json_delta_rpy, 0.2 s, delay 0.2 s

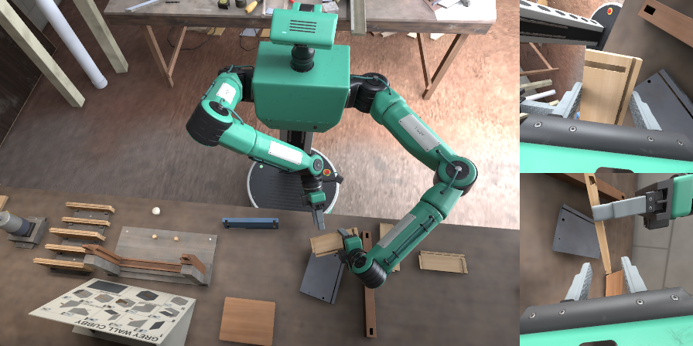R 524 108 218, 73 26 -64, 60 22 77, 45. L 563 198 170, -61 -22 -77, 72 26 -64, 69. Base. Camera 899 13 1269, -46 -11 -88, -13 99 -5

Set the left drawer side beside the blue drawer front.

{"right": {"position": {"x": 0.1, "y": -0.7, "z": 1.0}}, "left": {"position": {"x": 0.2, "y": 0.3, "z": -1.0}, "grip": 0.54}}
